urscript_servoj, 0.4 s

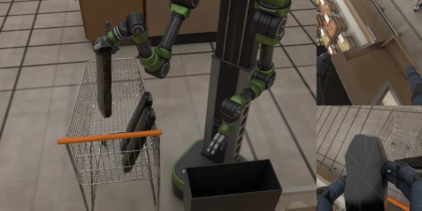R joints -5 38 124 135 105 -23, 560 -338 1431, 4 -59 -80, -93 27 -25, 42, tips 0 -25 144, 12 35 146, -12 35 146. L joints 0 -20 124 0 -106 0, 407 220 1010, 60 0 -80, -80 0 -60, 126, tips 0 75 145, 12 -74 147, -12 -74 147. Torso joints 813. Camera 1425 713 2346, -56 -47 -68, -63 78 -2
servoj([-0.0875, 0.6585, 2.1634, 2.3571, 1.8261, -0.4006]) # right
rq_move(169) # right
set_thumb([0.000, -0.025, 0.144]) # right
set_index([0.012, 0.035, 0.146]) # right
set_middle([-0.012, 0.035, 0.146]) # right
servoj([0.0015, -0.3547, 2.1575, 0.0034, -1.8560, -0.0037]) # left
rq_move(0) # left
set_thumb([0.000, 0.075, 0.145]) # left
set_index([0.012, -0.074, 0.147]) # left
set_middle([-0.012, -0.074, 0.147]) # left
set_torso([0.813])

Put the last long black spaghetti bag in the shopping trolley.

servoj([0.1281, 0.3757, 2.2456, 2.4302, 1.6980, -0.2805]) # right
rq_move(199) # right
set_thumb([0.000, -0.002, 0.135]) # right
set_index([0.012, 0.011, 0.140]) # right
set_middle([-0.012, 0.014, 0.141]) # right
servoj([0.0014, -0.3549, 2.1567, 0.0024, -1.8548, -0.0032]) # left
